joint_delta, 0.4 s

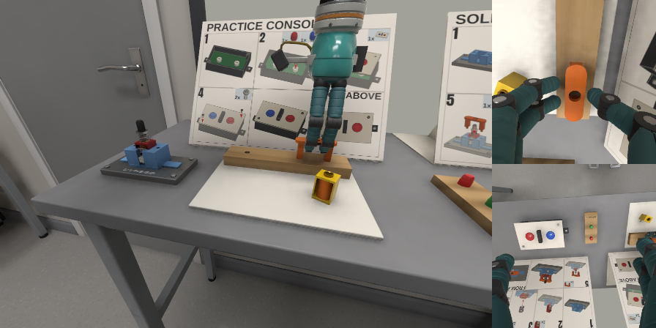R joints 127 85 -74 95 -60 115 136, 402 -309 375, 0 0 -100, 0 100 0, 126, tips 0 -75 146, 12 74 147, -12 74 147. L joints 104 27 -82 71 -84 83 66, 519 -21 65, -1 0 -100, 100 1 -1, 28, tips 0 23 145, 12 -22 147, -12 -22 147. Torso joints 463. Base. Head 14 28. Camera 196 22 178, 86 21 -47, 24 -97 0

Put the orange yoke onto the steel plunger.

L500500500500500500500488t500494500i500508500m500508500 B500500500
